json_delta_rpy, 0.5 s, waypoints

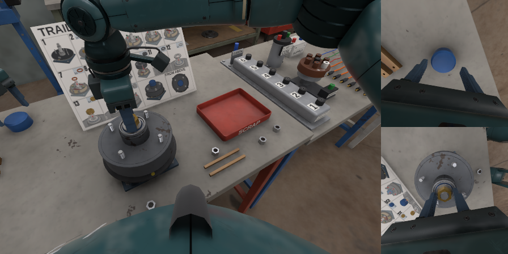R 394 135 156, 0 1 -100, -94 -34 0, 40. L 520 552 55, 1 -1 -100, 97 -25 1, 80. Base. Camera 108 0 451, 66 0 -75, 0 -100 0

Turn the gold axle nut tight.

{"right": {"position": {"x": 0.6, "y": -0.9, "z": -0.4}, "rotation": {"roll": 0.4, "pitch": 0.3, "yaw": 62.4}}, "base": {"forward": 0.1, "left": 0.0, "turn_left": 0.0}}
